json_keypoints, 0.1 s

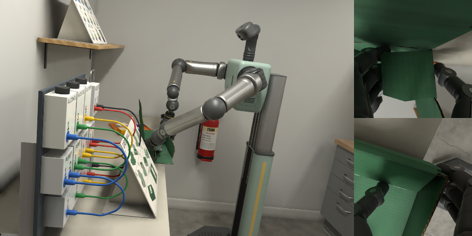R 466 -112 891, 11 -18 -98, -88 -48 -1, 68, tips 0 -46 144, 23 41 147, 0 39 146, -23 39 146. L 551 82 885, 16 -83 -53, 98 19 -1, 58, tips 0 40 145, 23 -40 146, 0 -36 146, -23 -37 146. Base. Camera 578 1817 1451, -9 -97 -21, -99 6 13
{"right": {"points": [452.4, -89.9, 1008.5, 504.0, -90.8, 891.6, 427.0, -132.6, 890.8], "thumb": [0.0, -45.9, 143.9], "index": [23.0, 41.0, 146.6], "middle": [0.0, 39.4, 146.5], "ring": [-23.0, 39.2, 146.2]}, "left": {"points": [531.8, 181.9, 948.9, 589.1, 89.9, 884.3, 512.5, 74.8, 885.1], "thumb": [0.0, 39.6, 145.0], "index": [23.0, -40.4, 145.7], "middle": [0.0, -36.2, 146.3], "ring": [-23.0, -36.6, 146.5]}, "base": [0.0, 0.0, 0.000]}

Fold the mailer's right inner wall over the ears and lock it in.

{"right": {"points": [447.3, -104.9, 994.8, 492.4, -106.2, 877.6, 438.7, -156.8, 880.8], "thumb": [0.0, -38.0, 144.3], "index": [23.0, 38.8, 146.6], "middle": [0.0, 38.8, 146.5], "ring": [-23.0, 39.4, 146.1]}, "left": {"points": [530.0, 185.6, 939.0, 591.7, 95.8, 873.0, 507.8, 79.4, 872.2], "thumb": [0.0, 42.7, 145.0], "index": [23.0, -41.1, 146.7], "middle": [0.0, -41.0, 146.3], "ring": [-23.0, -41.5, 146.5]}, "base": [0.0, -0.1, 0.000]}
